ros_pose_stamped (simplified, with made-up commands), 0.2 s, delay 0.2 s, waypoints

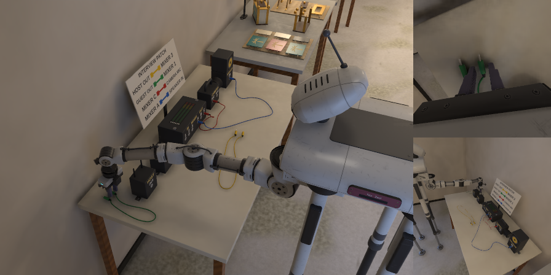R 962 92 18, 8 -2 -100, -9 -100 1, 26. Base. Camera 105 1022 1361, 30 -70 -65, -92 -40 0
pose: {position: {x: 0.9623, y: 0.0918, z: 0.0179}, orientation: {x: 0.998, y: -0.044, z: 0.041, w: 0.006}}
gripper: {position: 0.0264}
base: {forward: 0.0000, left: 0.0000, turn_left: 0.000}

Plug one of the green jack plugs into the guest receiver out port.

pose: {position: {x: 0.9624, y: 0.0920, z: 0.0129}, orientation: {x: 0.998, y: -0.044, z: 0.041, w: 0.006}}
base: {forward: 0.0001, left: 0.0004, turn_left: 0.000}
